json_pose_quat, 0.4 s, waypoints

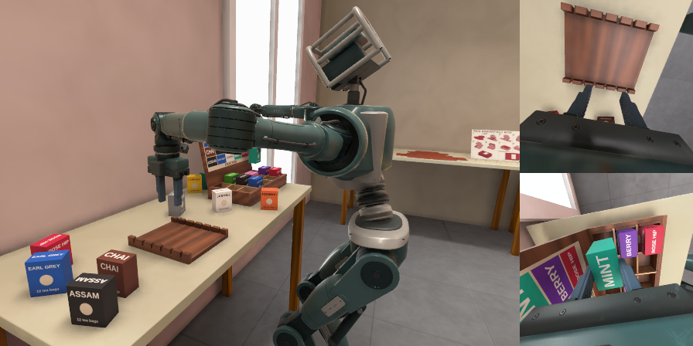R 569 -420 189, 1 1 -100, -100 -5 -1, 43. L 451 377 151, 1 -1 -100, -100 8 -1, 51. Base. Camera -94 975 405, 40 -89 -22, -91 -42 2
{"right": {"position": [0.569, -0.420, 0.189], "rotation": [0.006, -0.725, 0.688, 0.000], "gripper": 0.043}, "left": {"position": [0.451, 0.377, 0.151], "rotation": [0.000, 0.677, -0.736, 0.007], "gripper": 0.051}, "base": [0.000, 0.000, 0.000]}

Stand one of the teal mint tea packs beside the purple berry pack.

{"right": {"position": [0.574, -0.425, 0.180], "rotation": [0.009, -0.705, 0.709, -0.001], "gripper": 0.042}}
